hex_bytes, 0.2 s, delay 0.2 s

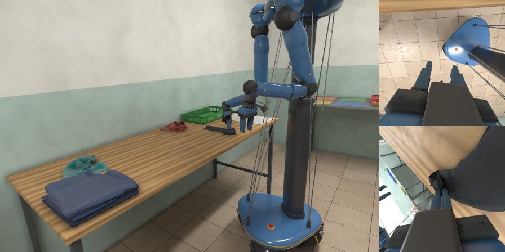R 272 465 1624, -2 64 -76, 12 76 64, 4. L 285 344 1176, -7 99 11, 81 -1 59, 45. Base. Camera 505, -1 26 97, 100 5 0

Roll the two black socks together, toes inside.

7FE8347EF8107F2818F0080080080080080080084C800800800
